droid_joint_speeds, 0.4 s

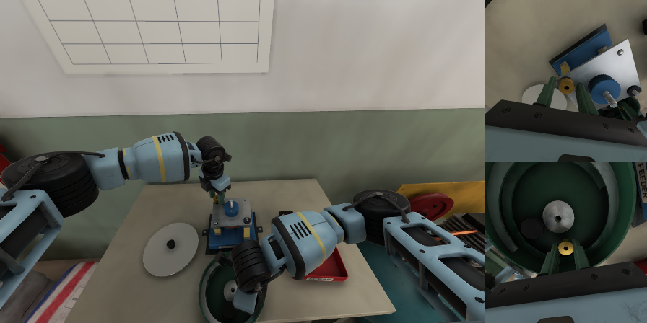R joints 81 17 -106 119 -118 82 -144, 261 -28 41, 1 -1 -100, 94 -33 1, 25. L joints 99 17 -99 78 -90 81 -164, 519 74 157, 1 1 -100, -71 -71 -1, 39. Torso joints 504. Base. Camera 118 -4 624, 80 -4 -60, -4 -100 0

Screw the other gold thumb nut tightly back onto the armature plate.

[0.19, 0.02, 0.19, 0.14, 0.28, 0.15, 0.04, 1.00, 0.16, 0.27, 0.01, 0.40, 0.10, 0.06, 0.41, 0.73, 0.002, 0.000, 0.000, 0.000]
